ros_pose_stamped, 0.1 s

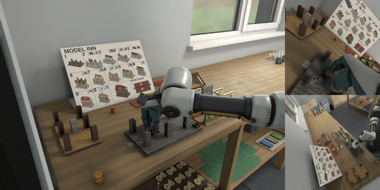R 483 -348 29, -2 -2 -100, 75 -66 0, 14, tips 15 32 125, 24 60 126, 6 61 126, -10 43 56, -22 42 51. Base. Camera 349 199 400, 26 -88 -40, -96 -28 -2
pose: {position: {x: 0.4830, y: -0.3478, z: 0.0291}, orientation: {x: 0.911, y: 0.413, z: -0.011, w: 0.004}}
gripper: {position: 0.0137}
thumb: {thumb_x: 0.0149, thumb_y: 0.0318, thumb_z: 0.1251}
index: {index_x: 0.0239, index_y: 0.0602, index_z: 0.1261}
middle: {middle_x: 0.0059, middle_y: 0.0607, middle_z: 0.1259}
ring: {ring_x: -0.0101, ring_y: 0.0431, ring_z: 0.0562}
little: {little_x: -0.0220, little_y: 0.0418, little_z: 0.0511}
base: {forward: 0.0000, left: 0.0000, turn_left: 0.000}

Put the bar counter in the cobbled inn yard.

pose: {position: {x: 0.4831, y: -0.3479, z: 0.0295}, orientation: {x: 0.911, y: 0.413, z: -0.011, w: 0.004}}
gripper: {position: 0.0230}
thumb: {thumb_x: 0.0150, thumb_y: 0.0248, thumb_z: 0.1246}
index: {index_x: 0.0240, index_y: 0.0678, index_z: 0.1256}
middle: {middle_x: 0.0070, middle_y: 0.0678, middle_z: 0.1254}
ring: {ring_x: -0.0101, ring_y: 0.0427, ring_z: 0.0572}
little: {little_x: -0.0217, little_y: 0.0418, little_z: 0.0510}
base: {forward: 0.0001, left: 0.0000, turn_left: 0.000}
